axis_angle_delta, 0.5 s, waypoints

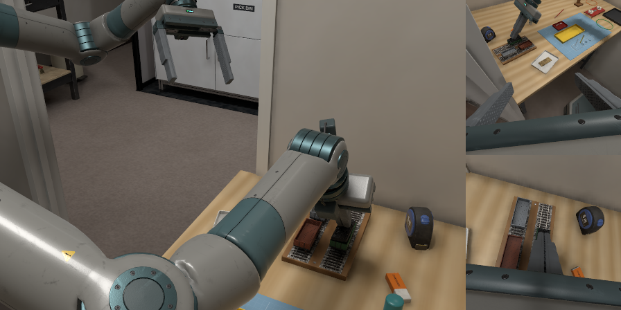R 786 -181 64, 47 39 -79, 75 -65 13, 1. L 593 153 240, 6 -75 -66, -95 -25 20, 128. Camera 395 -800 595, 24 84 -49, 96 -27 1

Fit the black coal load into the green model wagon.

right position: 0.1 -0.3 -0.9; rotation: 0.95 0.31 -0.03 7.7; gripper: 0.0
left position: 0.0 0.0 0.0; rotation: 0.12 -0.94 0.33 0.1
